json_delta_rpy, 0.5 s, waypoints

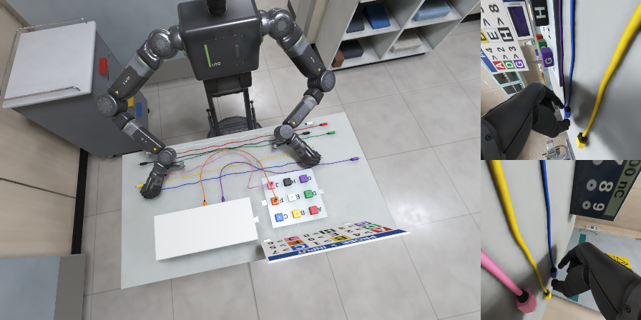R 451 -488 20, 0 -84 -55, 100 0 0, 14, tips 15 27 125, 15 67 125, 6 44 74, -10 40 66, -22 39 59. L 452 346 20, 2 84 -55, -100 3 0, 13, tips 15 -27 124, 16 -66 125, 6 -44 74, -10 -40 66, -21 -39 59. Base. Camera 770 -48 1003, -36 3 -93, 19 98 -5

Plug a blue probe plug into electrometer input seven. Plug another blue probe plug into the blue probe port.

{"right": {"position": {"x": -0.5, "y": -0.8, "z": -12.9}, "rotation": {"roll": 0.0, "pitch": -0.1, "yaw": 0.0}, "grip": 0.00, "thumb": {"thumb_x": -0.2, "thumb_y": 12.4, "thumb_z": 0.1}, "index": {"index_x": 0.9, "index_y": -9.7, "index_z": 0.1}, "middle": {"middle_x": -0.1, "middle_y": 0.1, "middle_z": 0.2}, "little": {"little_x": 0.3, "little_y": 0.0, "little_z": -0.6}}, "left": {"position": {"x": -1.1, "y": -0.2, "z": -13.4}, "rotation": {"roll": -0.1, "pitch": -0.1, "yaw": -0.1}, "grip": 0.00, "thumb": {"thumb_x": 0.1, "thumb_y": -8.4, "thumb_z": 0.1}, "index": {"index_x": 0.6, "index_y": 9.1, "index_z": 0.2}, "middle": {"middle_x": -0.1, "middle_y": 0.0, "middle_z": -0.7}, "ring": {"ring_x": 0.0, "ring_y": 0.0, "ring_z": 0.1}, "little": {"little_x": 0.3, "little_y": -0.1, "little_z": 0.1}}}
